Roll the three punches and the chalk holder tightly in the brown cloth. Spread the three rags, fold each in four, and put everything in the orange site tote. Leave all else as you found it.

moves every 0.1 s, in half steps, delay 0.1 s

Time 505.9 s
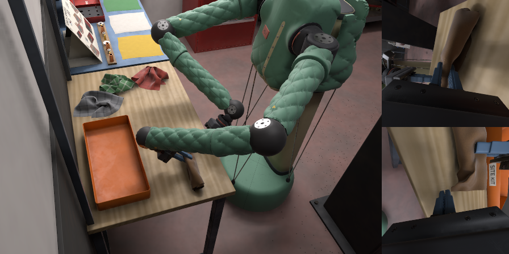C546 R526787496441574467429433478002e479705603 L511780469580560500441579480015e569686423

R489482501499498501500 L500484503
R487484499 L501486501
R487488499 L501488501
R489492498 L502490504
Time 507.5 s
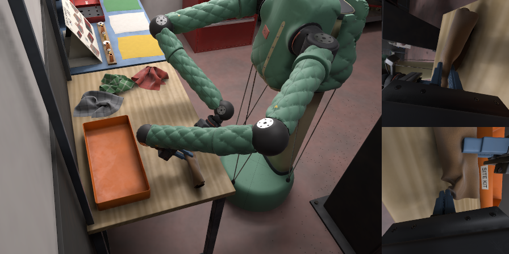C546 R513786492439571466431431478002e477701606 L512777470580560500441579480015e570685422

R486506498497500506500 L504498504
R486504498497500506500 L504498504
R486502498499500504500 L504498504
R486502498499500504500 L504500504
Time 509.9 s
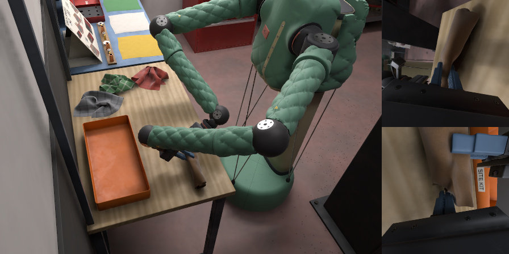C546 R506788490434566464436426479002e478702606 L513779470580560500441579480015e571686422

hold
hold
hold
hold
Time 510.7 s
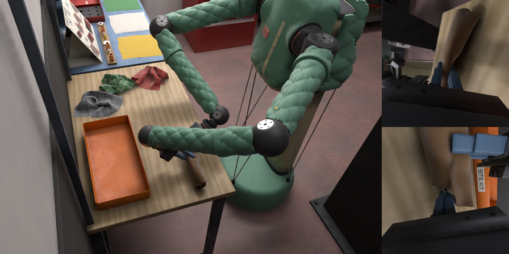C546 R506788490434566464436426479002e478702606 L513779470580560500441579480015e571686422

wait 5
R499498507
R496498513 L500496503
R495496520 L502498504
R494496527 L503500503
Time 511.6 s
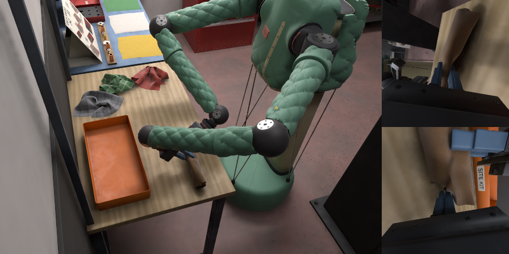C546 R505788491434566464436426479002e477702606 L513779470580560500441579480015e571686422

R492498533 L504500501
R491498534 L504500501
R492496533500500497500 L504500504
R492496533501500493500 L506500505
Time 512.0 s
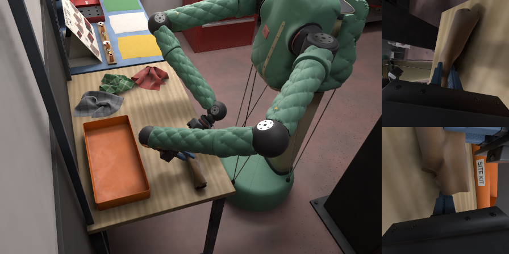C546 R504788498435567464436426479002e475701612 L514780470580560500441579480015e571687422

R496494534501498490500 L509498505
R498492536502498489500 L510498504
R502490534504500487500e488488537 L509498505
R502488534504500487500e489486536 L512500505
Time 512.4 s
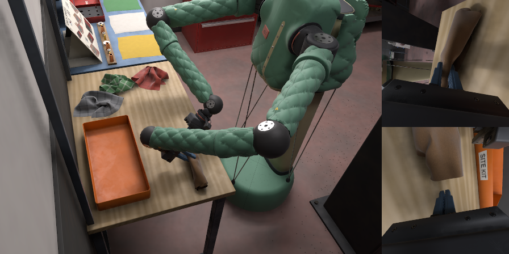C546 R502788504440572464431431478002e473700620 L515781471580560500441579480015e572687421

R502486534502498489500 L512500505
R500484535501498487500 L512498505
R502484534502500486500 L510498507
R499486534504500487500 L512498505e489500506
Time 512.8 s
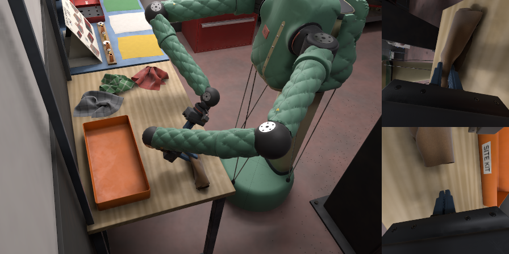C546 R502785511447577465425438476002e470697629 L517782471580560500441578480015e573687421

R502486534506500487500 L512498505e489500506
R502486534506500487500 L512496505e495504503
R502486534506500487500 L512496505
R500486535505502488500e496486531 L512496505
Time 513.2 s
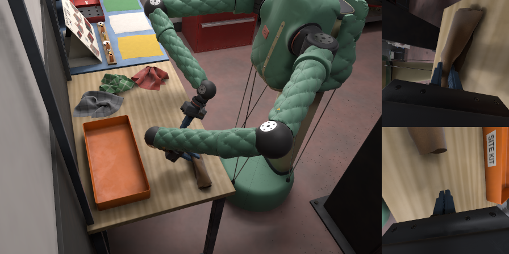C546 R502783518455584468420447474002e469694637 L520782472580560500441578480015e574687420

R502482534505502488500 L510496507
R503484535505500486500 L510498507
R505486534505500486500 L513498506
R502482534506502487500 L512496505
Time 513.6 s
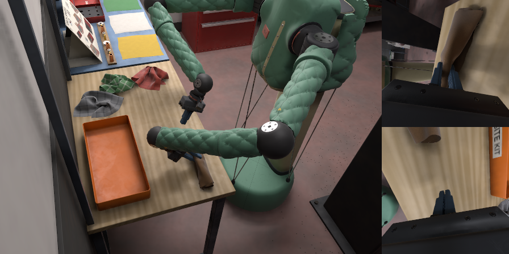C546 R503780525463588472415455472002e468690644 L522783473580560500441579480015e574686420

R503482530505502488500 L512496505
R503482527504500490500 L512496505
R504488522504500493500 L509496505
R502492515504500496500
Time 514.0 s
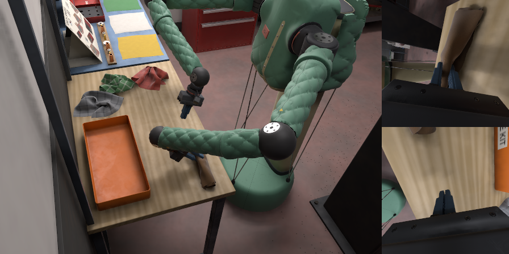C546 R503777530470592475411463472002e467688651 L524783474580560500441578480015e576687419

R502494510 L503496503
hold
hold
hold
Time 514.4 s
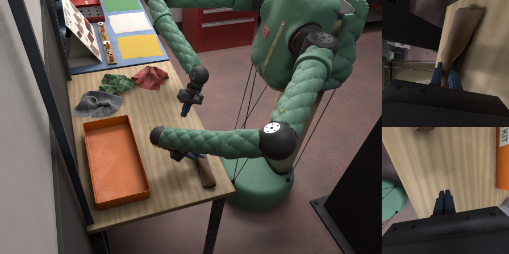C546 R503776532471593476411465471002e467687653 L524783474580560500441579480015e576687419

hold
hold
R502498504
hold
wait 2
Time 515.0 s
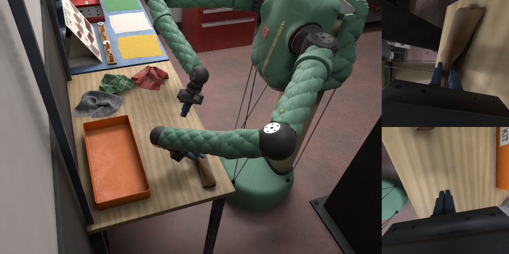C546 R503777532471593476411465471002e467687653 L524783474580560500441579480015e576687419

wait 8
L503496503
L504500504
L504502504
L504502504
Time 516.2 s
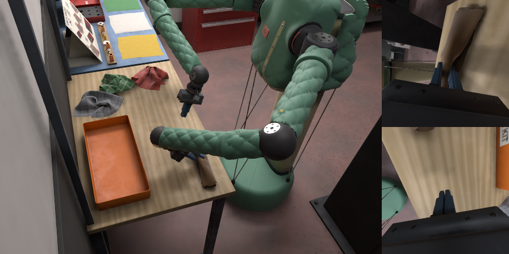C546 R503777532471593476411465471002e467687653 L525784474580560500441579480015e576687419

L504502504
L504502504
L504502504
L503502503
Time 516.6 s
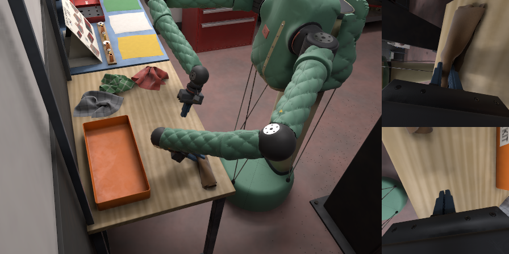C546 R503777532471593476411465471002e467687653 L525785474580560500441579480015e576688419

L503500503
hold
hold
hold
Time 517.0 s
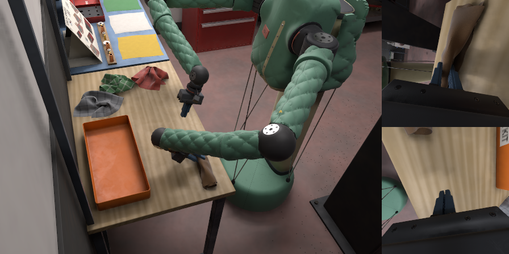C546 R503777532471593476411465471002e467687653 L526786474580560500441579480015e576689419

hold
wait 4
L503494503500500500511
L506494503
L506492503
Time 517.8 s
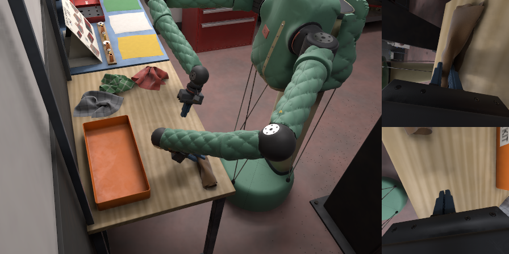C546 R503777532471593476411465471002e467687653 L526786474580560500441579480015e576688419

L504492504
hold
hold
hold
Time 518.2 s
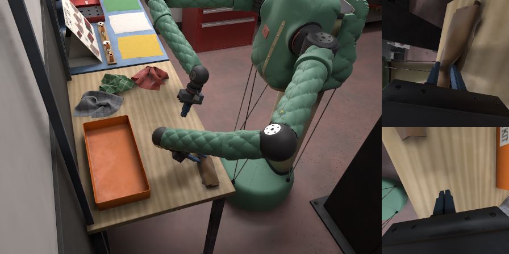C546 R503777532471593476411465471002e467687653 L526785474580560500441579480026e577688418

hold
L501496501
L499496501
L494496500
L490496499
L487494499
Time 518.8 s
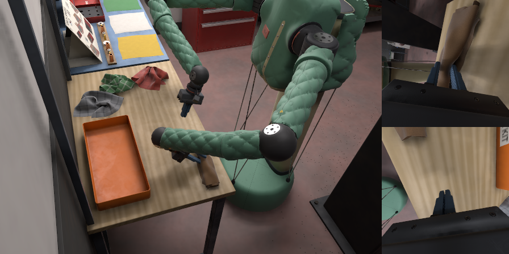C546 R503777532471593476411465471002e467687653 L526785474580560500441579480026e576688419

L487494499
L487494499
L487494499
L486494498
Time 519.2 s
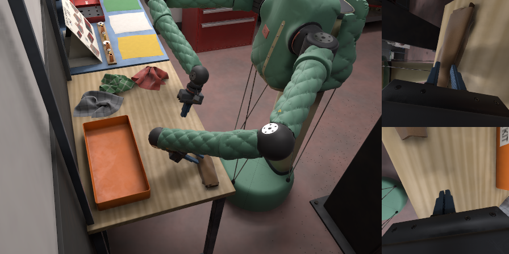C546 R503777532471593476411465471002e467687653 L523785474580560500441579480026e575688419

L486494498
L487492499
L489492498
L487492496
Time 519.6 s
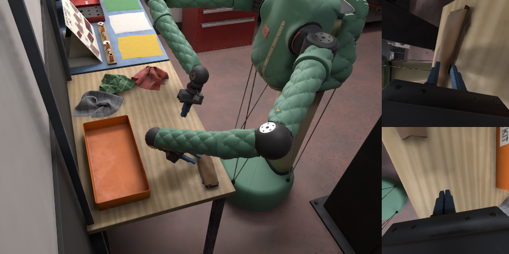C546 R503777532471593476411465471002e467687653 L519784473580560500441579480026e573688420

L487492496
L489490498500500503500
L491488498502500504500
L493488496500498506500
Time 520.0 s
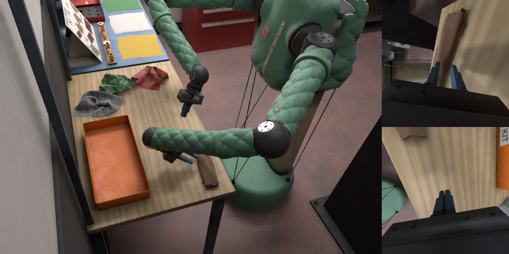C546 R503777532471593476411465471002e467687653 L517783472580560500441578480026e572688421

L491488495499498507500e495494503
L491488495500498508500e495494503
L493486496500498508500
L494488495500498508500
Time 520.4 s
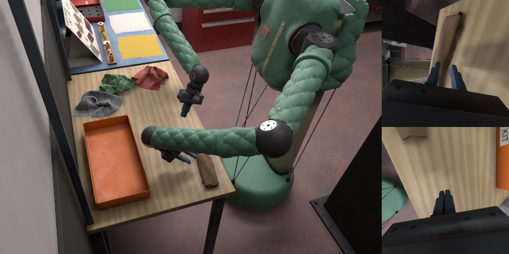C546 R503777532471593476411465471002e467687653 L515781470577564501438576480026e574686420

L494488495500498508500
L493486493500498508500
R500496503 L493486493500496508500
L494486495500496508500
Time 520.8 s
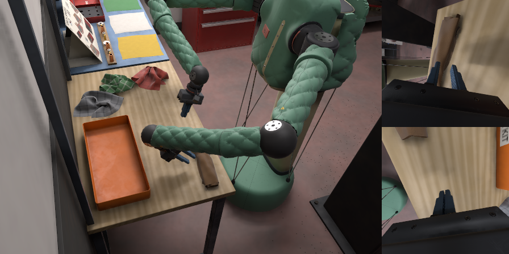C546 R503777532471593476411465471002e467687653 L513779469573568503433572480026e576685419

L494486495500498508500
L493486493500498508500
L493488493499498507500
L494488495499498507500
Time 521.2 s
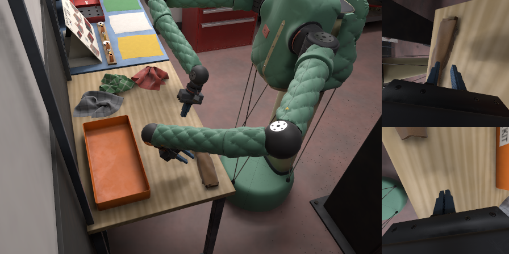C546 R503776532471593476411465471002e467686653 L511777467568573505430568479026e579683417

L494490497500498506500
L497490497500498506500
hold
hold
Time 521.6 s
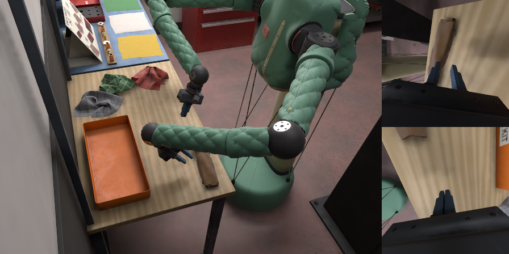C546 R503777532471593476411465471002e467686653 L510775466565576506427565477026e581682416

L500496503
hold
hold
R500494506500500497540 L500494506500498503520
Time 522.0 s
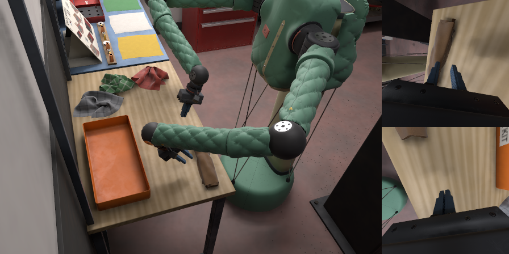C546 R503777532471593476411465471002e467686653 L510775465565576506427564477026e581682416

R496490513501500496540 L498490511500498506500
R492480527504500493540 L494482519501498511500
R487470542507500490528 L489476528501498517500
R481464551508502488500e501470550 L485468535500496521500e499488501
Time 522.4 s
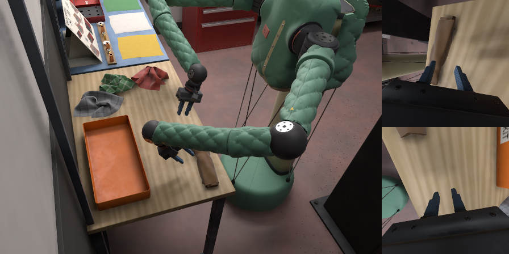C546 R502775534474594478410468471040e467685656 L509774467561579507424561477046e582682416

R477460555509502487500e504464552 L480464541500494524500e500486500
R478458558511502485500 L480462541500494527500e503484500
R478458558512500484500 L480464541502494528500
R478460558511500485500 L481464545501494525500
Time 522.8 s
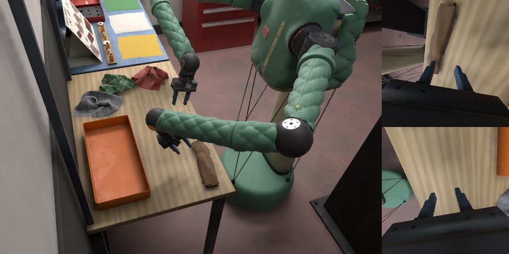C546 R497767545483597484407479470046e468678668 L505768474547588509416548474046e585678414

R479464556509502487500 L481470548500496521500
R478470561509502490500 L483476552498498520500
R475476564508500491500e512488556 L482480556498498517500
R475482566505500494500e514490556 L485484559497500516500
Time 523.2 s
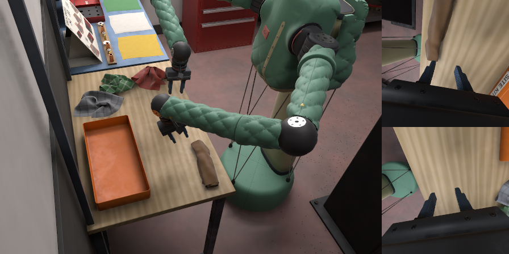C546 R492760557492599491405490470046e471673681 L500762484532594509410533471046e587676414

R477488568504500496500e516496560 L486488560496500513500
R478492569e519502560 L488490562496500513500
R477490568503500497500 L486486560496500513500
R477490568504500498500 L488486562496500513500
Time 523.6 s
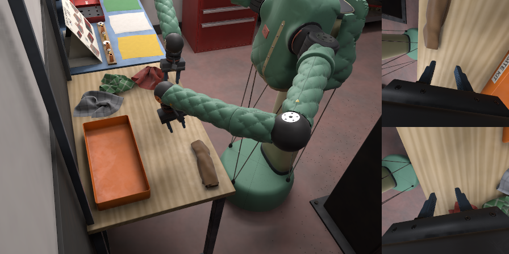C546 R487758571496600494405494469046e474671695 L497759496522597507407523470046e582674416

R477490568504500498500 L486486560496500513500e453494525
R477490571504500498500 L486486563496500513500e452492527
R475490569503502497500 L485486562495500514500e455490527
R477492568504502496500 L488488562495500514500e453498528
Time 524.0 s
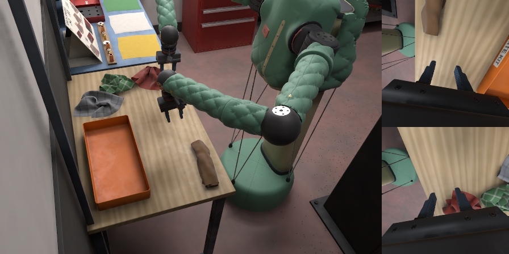C546 R482756585497600496405496469046e480670709 L494757508513599504406514470046e574671420

R478490566 L488486559496500513500e458494526
R479490562504500498500 L489488552498500511500
R483494555 L491492543498500509500
R488490535e512494519 L493490529499500507500
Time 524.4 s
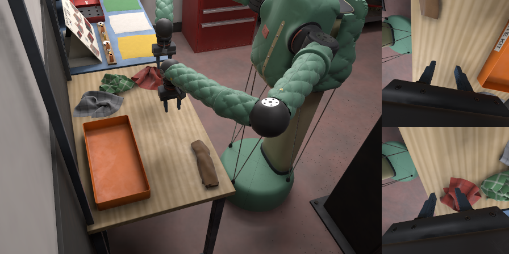C546 R477755599500600499405499470046e486671722 L491755521503600501405504470046e567669425

R495496520501500499500e503496503 L498494517499500504500
R499496507e497502495
hold
hold
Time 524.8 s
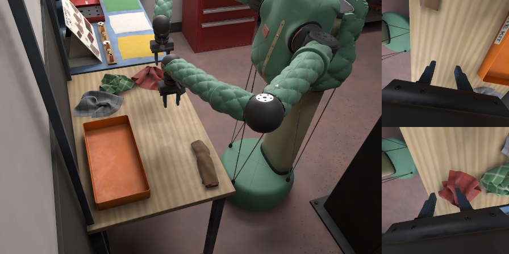C546 R475754604501600499405500470046e489670726 L489754525500600500405500470046e564668427

R503498500
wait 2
R503498497 L504498498
R504498496 L504498496
hold
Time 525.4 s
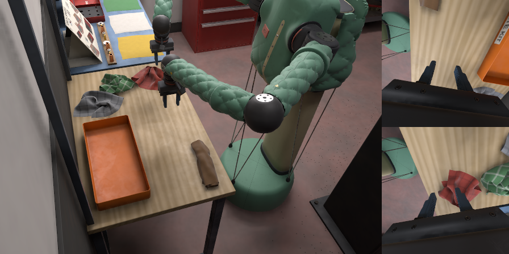C546 R475754604501600499405500470046e489670727 L489754525500600500405500470046e564668427

hold
hold
R500498500500502500496 L503498503500496500496
R496498502501508501500 L502498507500492500500
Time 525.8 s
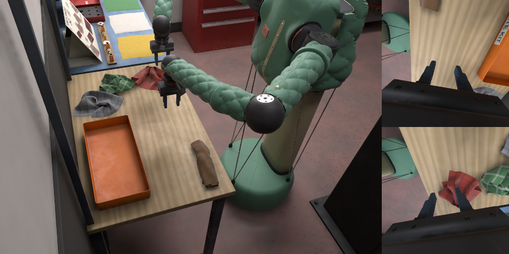C546 R475754604501600499405500470046e489670726 L490754525500600500405500470046e564668427

R488502505501518501500 L499500513500482500500
R481506510500528500500 L498502517500474500500
R475510513500534500500 L497502521500468500500
R472508513500536500500 L497502524500464500500
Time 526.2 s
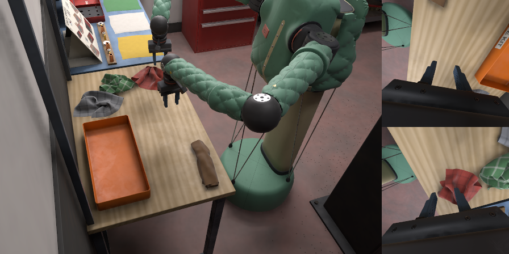C546 R471756605501600500401501485042e489671727 L489755528500600500410500456042e562669428

R471508511500536500500 L497502527500464500500
R472508510501538501500e496506496 L499502526499464501500
R474508511501538501500e494504489 L497502524500464503500e475506518
R474508511501538501500e495506493 L497502524501462501500e474502520
